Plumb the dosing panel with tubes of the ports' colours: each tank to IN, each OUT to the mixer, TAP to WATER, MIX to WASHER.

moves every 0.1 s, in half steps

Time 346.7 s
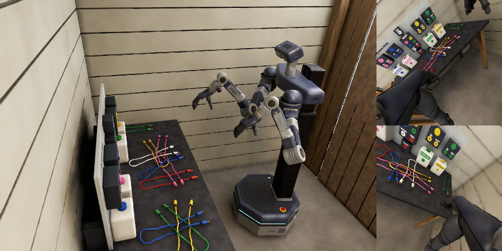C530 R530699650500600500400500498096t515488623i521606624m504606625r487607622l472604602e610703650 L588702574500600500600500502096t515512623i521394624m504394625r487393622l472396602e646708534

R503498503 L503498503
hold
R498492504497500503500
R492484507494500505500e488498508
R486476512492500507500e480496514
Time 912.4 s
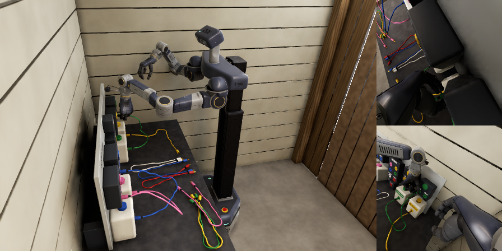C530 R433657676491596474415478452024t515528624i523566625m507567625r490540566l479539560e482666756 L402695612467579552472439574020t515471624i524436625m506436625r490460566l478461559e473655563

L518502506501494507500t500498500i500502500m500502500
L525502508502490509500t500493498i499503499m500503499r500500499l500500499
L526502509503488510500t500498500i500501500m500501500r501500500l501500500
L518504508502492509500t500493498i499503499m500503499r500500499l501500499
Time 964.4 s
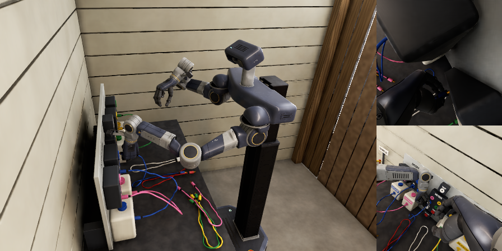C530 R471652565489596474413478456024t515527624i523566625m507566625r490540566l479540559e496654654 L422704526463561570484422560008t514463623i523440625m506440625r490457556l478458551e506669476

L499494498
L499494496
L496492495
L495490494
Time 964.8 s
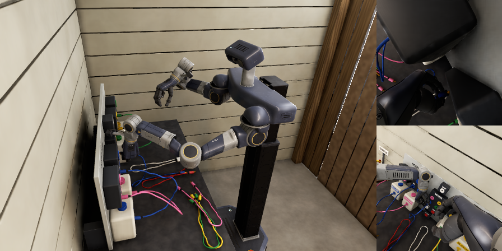C530 R471652565489596474413478456024t515527624i523566625m507566625r490540566l479540559e496654654 L423704526463561570484422560008t514463623i523439625m506440625r490457556l478458551e506669476

L492490494498498504500
L491490492
hold
hold
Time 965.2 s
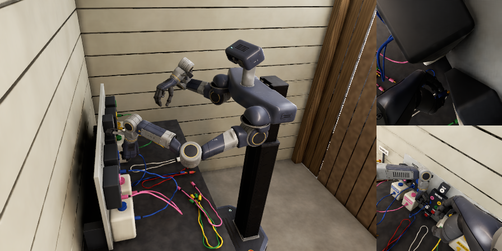C530 R471652565489596474413478456024t515527624i523566625m507566625r490540566l479540559e496654654 L423703526463562569484422561008t514463623i523439625m506440624r490457556l478458551e506668476

hold
L496496495500498506500
L500496497499496508500e504500486
L506500500499494508500t503482493
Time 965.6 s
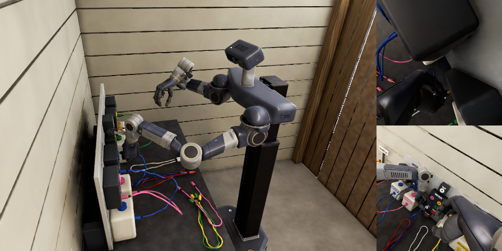C530 R471652565489596474413478456024t515527624i523566625m507566625r490540566l479540559e496654654 L423703526460561569485422561008t514463623i523439625m506440624r490457556l478458551e507668474

L514502504499494508500
L521504506499496508500
L525504508501496507500t502488496i499507498m500506498l500500499
L521502506500496506500
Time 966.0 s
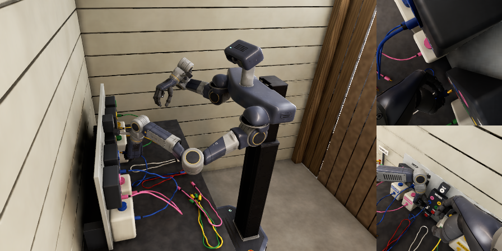C530 R471652565489596474413478456024t515527624i523566625m507566625r490540566l479540559e496654654 L426704527454559567488421560009t514464623i523439625m507440625r490457556l478458551e509672470

L515502505501498504500
L508502503t502487496
hold
hold
L504498499
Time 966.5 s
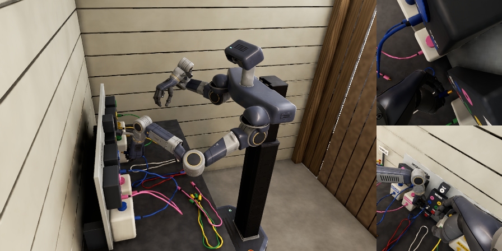C530 R471652565489596474413478456024t515527624i523566625m507566625r490540566l479540559e496654654 L427704528453558567488421560009t514464624i523439625m507440625r490457556l478458550e510674469

L503498497
L496496495500500494500
L491496492501502489500
L484494490501504486500
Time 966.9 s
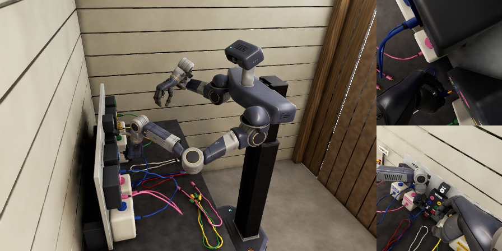C530 R471652565489596474413478456024t515527624i523566625m507566625r490540566l479540559e496654654 L426704527457560567484421560009t514464624i523439625m507440625r490457556l478458550e509672471

L482496489501504486500
L486496493502502493500
L493496495
L495494494
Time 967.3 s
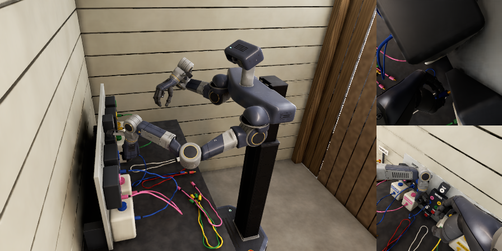C530 R471652565489596474413478456024t515527624i523566625m507566625r490540566l479540559e496654654 L423704526461561569481422559009t514464624i523439625m507440625r490457556l478458550e506669475

L493490492497498503500
L492490494t503485495i499508497m499508497
L491490492498496504500t504483494i499510497
Lt504481493i499511496m500510496
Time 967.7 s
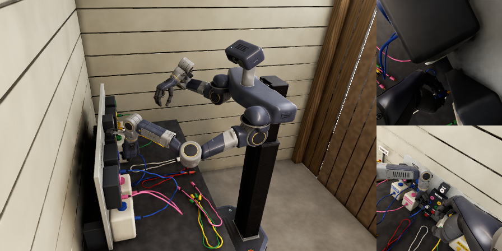C530 R471652565489596474413478456024t515527624i523566625m507566625r490540566l479540559e496654654 L423703525461562568481423560009t514463624i524439625m505440625r490457556l478458550e506668476

hold
Lt504482493
hold
hold
L493498495
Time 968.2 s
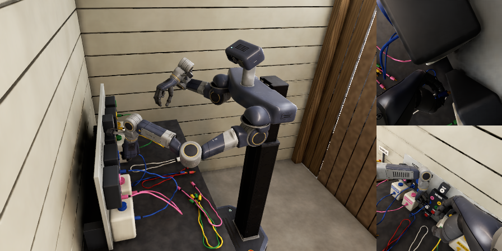C530 R471652565489596474413478456024t515527624i523566625m507566625r490540566l479540559e496654654 L423703525461562567481423560008t514463624i524440625m506440625r490457556l478458550e506668476

L496500498501500502500
L500502500
L503502500503502500500
L503498497
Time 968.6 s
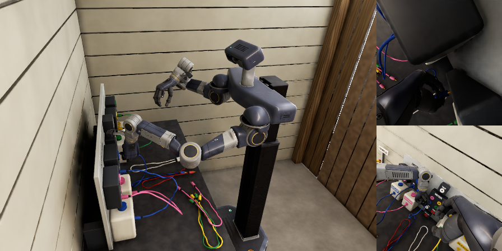C530 R471652565489596474413478456024t515527624i523566625m507566625r490540566l479540559e496654654 L423704526462562569481422560008t514463624i524440625m507440625r490457556l478458550e506668475

hold
L500496497
hold
L500500497t503483494m499510496
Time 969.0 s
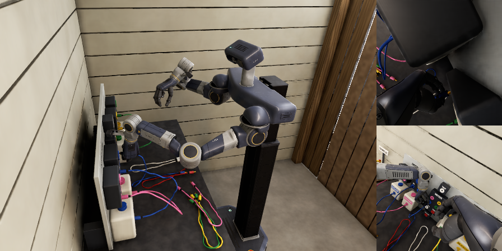C530 R471652565489596474413478456024t515527624i523566625m507566625r490540566l479540559e496654654 L423703525462562569481422559008t514463624i524440625m507440625r490457556l478458550e506668475

L499502498t503481493
L499504498
L498504501m499511495
Li498510497
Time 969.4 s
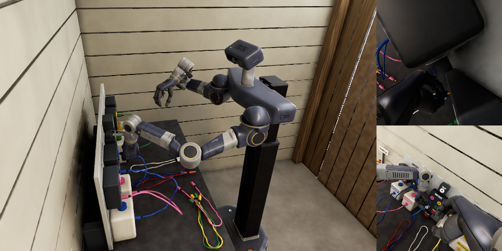C530 R471652565489596474413478456024t515527624i523566625m507566625r490540566l479540559e496654654 L422704526462561569481422559008t512463624i524441625m506439626r490457556l478458550e506669476

L500500503
L501498502
L500494500
L502492499
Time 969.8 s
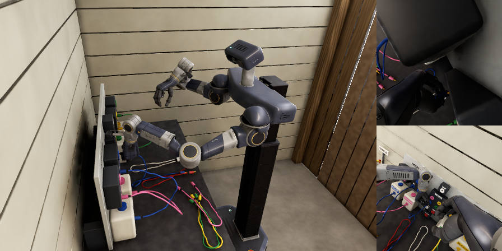C530 R471652565489596474413478456024t515527624i523566625m507566625r490540566l479540559e496654654 L422704526462562569481422559008t513463624i524440625m506440625r490457556l478458550e506668476

L502494499
L499492496498500501500
L498492494498498504500
L496492495
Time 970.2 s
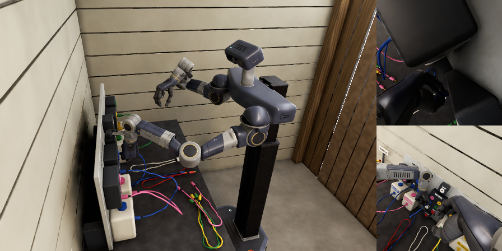C530 R471652565489596474413478456024t515527624i523566625m507566625r490540566l479540559e496654654 L422703525461562568481422560008t514463624i524440626m505440625r490457556l478458550e506668476

L496492495498496504500
hold
hold
hold
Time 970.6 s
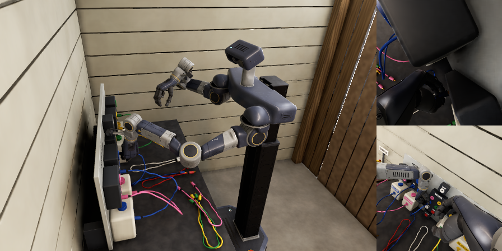C530 R471652565489596474413478456024t515527624i523566625m507566625r490540566l479540559e496654654 L422703525459562567481423560008t514463624i524440626m505440625r490457556l478458550e506668476

L500498500501500504500e502498493
L505498503500500506500e505500488
L512500505499498508500
L519504507499498508500
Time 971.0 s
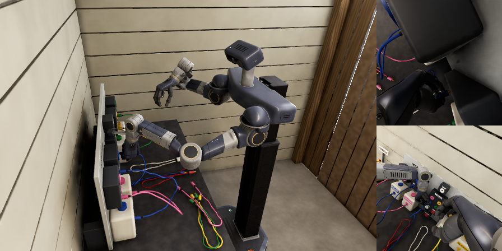C530 R471652565489596474413478456024t515527624i523566625m507566625r490540566l479540559e496654654 L422703525458561567483422560008t515463624i524439626m505441625r490457556l478458550e507669473

L523504509499500508500
L523506509501500507500t502487495i498508497m500507497
L519504507501500507500
L514504504
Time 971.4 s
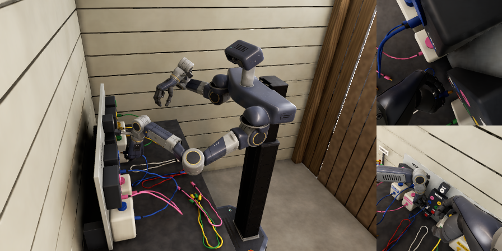C530 R471652565489596474413478456024t515527624i523566625m507566625r490540566l479540559e496654654 L426704527454559566487421560008t515464624i524440625m506441625r490457556l478458550e510673469

L508502503t502486495
hold
L503498500
hold
hold
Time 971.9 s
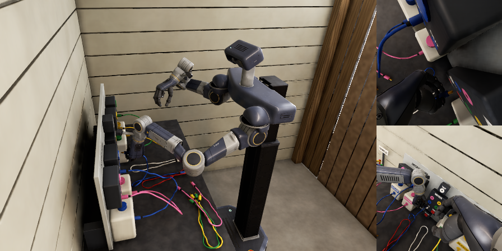C530 R471652565489596474413478456024t515527624i523566625m507566625r490540566l479540559e496654654 L427704528453558566488421560008t514464624i524441625m506441625r490457556l478458550e510673469

hold
L499498496
L492498491
L488496489
L487496488
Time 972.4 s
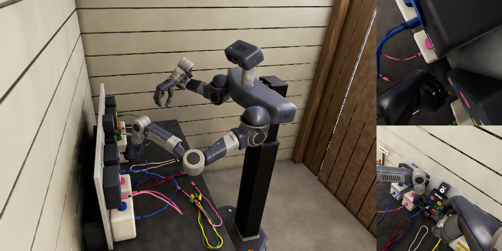C530 R471652565489596474413478456024t515527624i523566625m507566625r490540566l479540559e496654654 L425704527453558566488421560008t514464624i524441625m506441625r490457556l478458550e510673470

L488498489
L491498492
L490496495502498496500
L490494498502496490500
